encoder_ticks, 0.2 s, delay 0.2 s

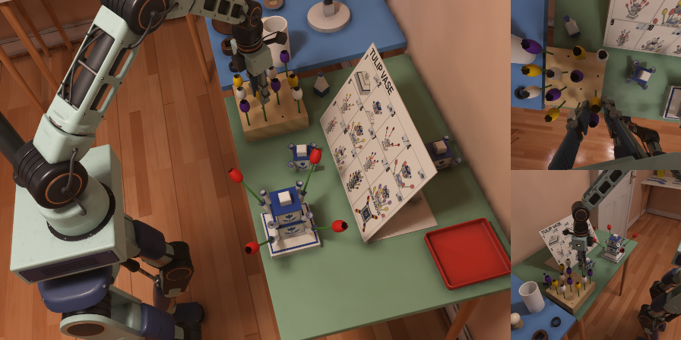R joints -30 47 11 90 -11 43 22, 474 339 121, 2 2 -100, 40 -92 -1, 27. Torso joints 411. Base. Camera 407 -663 1212, 0 57 -82, 97 -19 -13
1708,2585,2169,3069,1917,2533,2300,27,411,0,0,2048

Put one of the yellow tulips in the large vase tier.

1773,2440,2189,3183,1962,2536,2282,22,411,0,0,2048
